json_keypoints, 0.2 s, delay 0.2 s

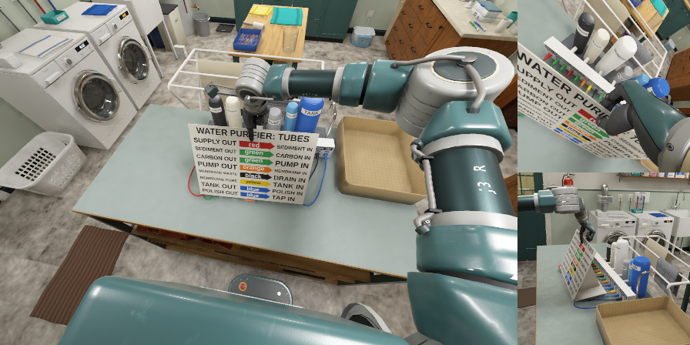R 545 106 1129, -27 -3 -96, 95 12 -27, 1, tips 14 32 124, 23 49 124, 6 48 125, -10 43 56, -22 42 51. Base. Head 10 58. Camera 122 9 1592, 52 9 -85, 17 -99 0
{"arm": {"points": [576.9, 109.8, 1244.6, 534.6, 105.1, 1131.9, 554.7, 107.6, 1126.2], "thumb": [13.9, 32.4, 123.7], "index": [22.6, 49.0, 124.3], "middle": [6.4, 47.9, 124.6], "ring": [-10.1, 43.2, 55.6], "little": [-22.0, 42.3, 50.7]}, "base": [0.0, 0.0, 0.000], "head": [0.169, 1.013]}

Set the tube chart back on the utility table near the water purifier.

{"arm": {"points": [576.3, 109.9, 1243.1, 521.8, 103.4, 1133.8, 566.5, 109.2, 1121.2], "thumb": [15.4, 19.8, 124.1], "index": [23.3, 66.2, 125.2], "middle": [6.5, 67.0, 125.6], "ring": [-10.1, 42.2, 59.6], "little": [-22.0, 41.3, 53.7]}, "base": [0.0, 0.1, 0.000]}
